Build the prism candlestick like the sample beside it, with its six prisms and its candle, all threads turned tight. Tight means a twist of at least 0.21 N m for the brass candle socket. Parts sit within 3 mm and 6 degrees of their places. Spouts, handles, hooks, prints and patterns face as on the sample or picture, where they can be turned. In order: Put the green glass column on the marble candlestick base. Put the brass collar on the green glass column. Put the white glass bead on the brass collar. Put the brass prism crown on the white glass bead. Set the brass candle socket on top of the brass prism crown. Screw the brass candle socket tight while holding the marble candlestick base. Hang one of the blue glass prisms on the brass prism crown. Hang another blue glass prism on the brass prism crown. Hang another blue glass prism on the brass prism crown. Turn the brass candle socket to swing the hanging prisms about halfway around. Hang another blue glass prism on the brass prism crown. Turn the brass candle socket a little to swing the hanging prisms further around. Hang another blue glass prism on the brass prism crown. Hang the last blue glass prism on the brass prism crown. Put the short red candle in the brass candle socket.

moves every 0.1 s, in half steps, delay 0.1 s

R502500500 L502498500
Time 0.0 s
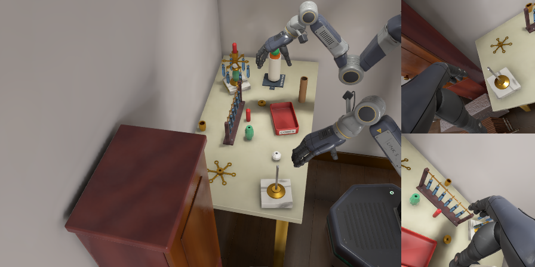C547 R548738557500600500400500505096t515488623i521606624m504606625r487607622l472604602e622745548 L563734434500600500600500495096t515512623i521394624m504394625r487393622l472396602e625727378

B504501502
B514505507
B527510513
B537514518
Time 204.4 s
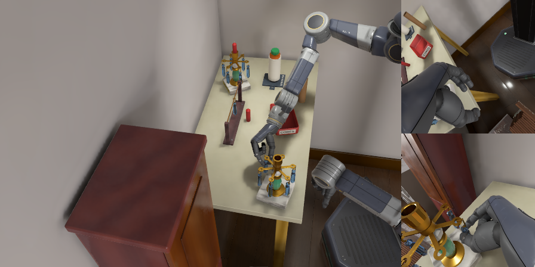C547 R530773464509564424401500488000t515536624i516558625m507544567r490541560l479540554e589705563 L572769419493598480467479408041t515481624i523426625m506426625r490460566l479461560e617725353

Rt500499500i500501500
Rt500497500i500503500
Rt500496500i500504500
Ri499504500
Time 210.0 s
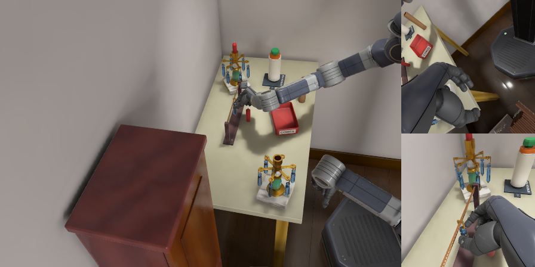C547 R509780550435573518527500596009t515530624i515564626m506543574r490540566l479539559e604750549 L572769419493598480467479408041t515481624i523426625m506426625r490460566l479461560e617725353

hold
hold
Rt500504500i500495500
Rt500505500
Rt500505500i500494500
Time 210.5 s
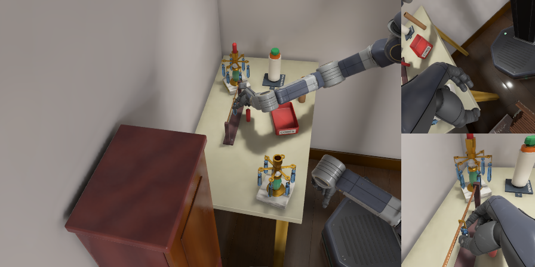C547 R508781550435573518527500596006t515532624i515561626m506543574r490540566l479539559e603749549 L572769419493598480467479408041t515481624i523426625m506426625r490460566l479461560e617725353

Rt500505500i501494500
Rt500501499i500498499
Rt500505498i501494498m500500498r500500498l500501499
Rt501507498m500500497r500500497l501500497
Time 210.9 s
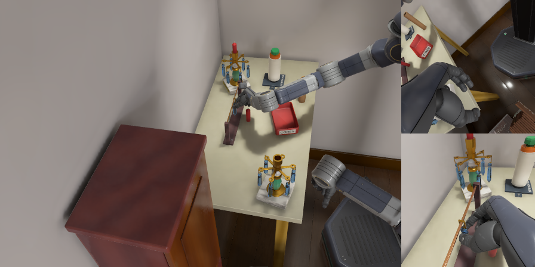C547 R508781550435573518527500596002t515534625i516558626m506544574r490540566l479539559e604749549 L572769419493598480467479408041t515481624i523426625m506426625r490460566l479461560e617725353

Ri501494498m500500497r500500497l501500497
Rt501506499i501496499m500500497r500500497l501500497
Rt500504499m500500497r500500497
Rm500500497r500501498l500501499
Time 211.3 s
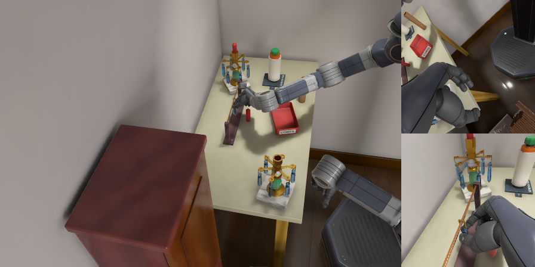C547 R508781550435573518527500596001t515535624i516557626m506544570r490540562l479539556e604749549 L572769419493598480467479408041t515481624i523426625m506426625r490460566l479461560e617725353

hold
R502494500
R500488500e493492505
R500484500e493490505
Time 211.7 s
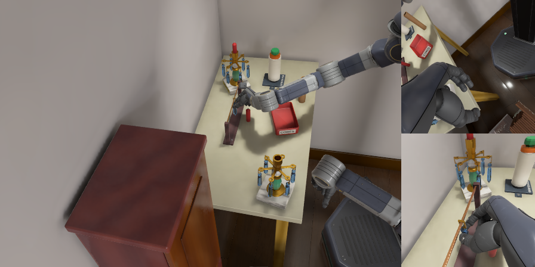C547 R508781550435573518527500596001t515535624i516557626m506544568r490541561l479540555e603749549 L572769419493598480467479408041t515481624i523426625m506426625r490460566l479461560e617725353

R502486500
R506490499
R512496497
R520496496
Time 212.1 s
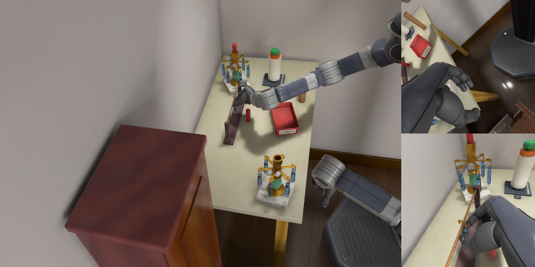C547 R509778550434573518527500596001t515535624i516557626m506544568r490541561l479540555e603748550 L572769419493598480467479408041t515481624i523426625m506426625r490460566l479461560e617724353

R527494495
R527478491500498500500
R525458486502494500500
R520452476502482500500e510496519
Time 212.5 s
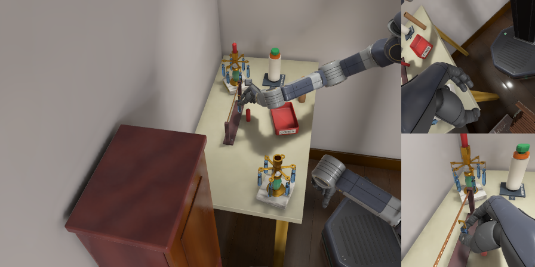C547 R513776548434573518526500596001t515535624i516557626m506544568r490541561l479540555e606750551 L572769419493598480467479408041t515481624i523426625m506426625r490460566l479461560e617725353

R518456462500470500500
R521464454500466500500t502505499i500496499
R523478446500464500500
R526488440502464500500e523508512
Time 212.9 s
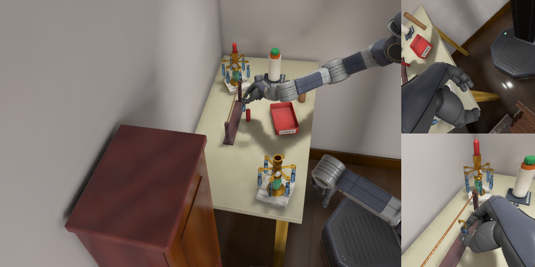C547 R518766539432573503504499600001t515535625i516558626m506544568r490541561l479540555e610751555 L572769419493598480467479408041t515481624i523426625m506426625r490460566l479461560e617725353

R530492437502466500500e523508510
R533496433500466500500e527512507
R537500431500464500500e528512505
R539504431500464500500e527512507
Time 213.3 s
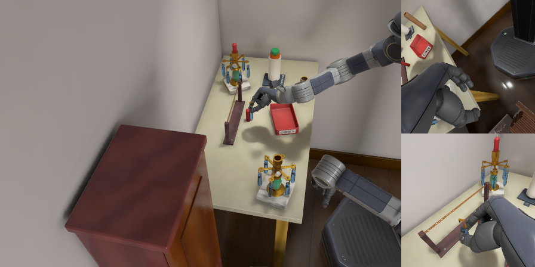C547 R523765525433573487480499598001t516535625i516558626m506544568r490541561l479540555e616753557 L572769419493598480467479408041t515481624i523426625m506426625r490460566l479461560e617724353

R539504431500464500500e525510507
R539504431500464500500t500504498e523508506
R539504433500464500500e522504506
R537506433500464500500e517500508
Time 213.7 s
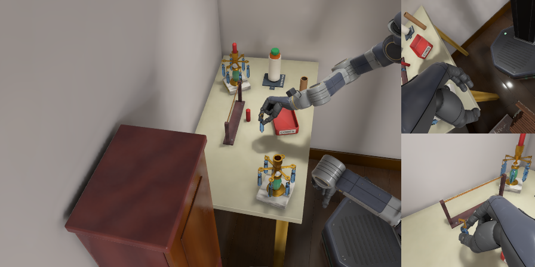C547 R533766507440574468450498587001t516535624i516558626m506544568r490541561l479540555e622756558 L572769419493598480467479408041t515481624i523426625m506426625r490460566l479461560e617725353

R537506435500466500500e511498511
R537506435498466500500e507496511
R535504435498464500500e505494513
R534504437500464500500e499490512
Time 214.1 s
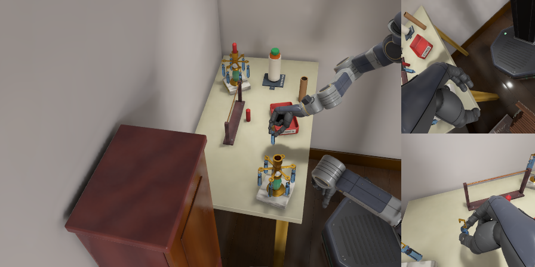C547 R541768492451573453429498571001t516535624i516557626m506544568r490541561l479540555e625755560 L572769419493598480467479408041t515481624i523426625m506426625r490460566l479461560e617725353

R532506437498464500500e491490509
R525508434498468498500e480492502
R517506431498472498500e469494489
R502504440498482498500e466498479
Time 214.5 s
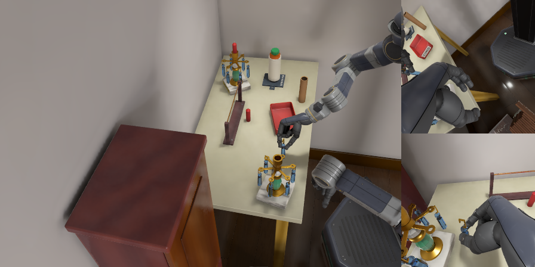C547 R548769476466573441413499550001t516535624i516557626m506544568r490541561l479540555e623754561 L572769419493598480467479408041t515481624i523426625m506426625r490460566l479461560e617725353

R492504455500492500500
R494500475500496500500
hold
R502498502
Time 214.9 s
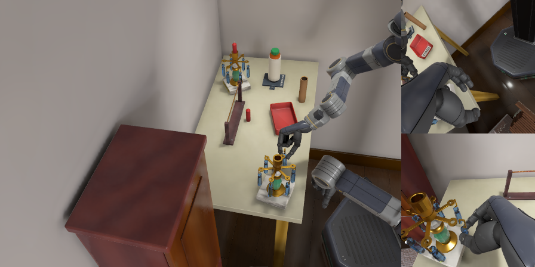C547 R547770468470574439410500544001t516535624i516557626m506544568r490541561l479540555e617754557 L572769419493598480467479408041t515481624i523426625m506426625r490460566l479461560e617725353

hold
R502500500
R499500494
R495500485500502500500
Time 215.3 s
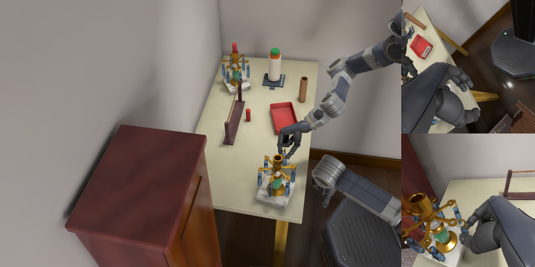C547 R547770468470573439410500544001t516535624i516557626m506544568r490541561l479540555e617754557 L572769419493598480467479408041t515481624i523426625m506426625r490460566l479461560e617725353

R494500483
R495500487
R499502494t500504499i501496498
R500504498
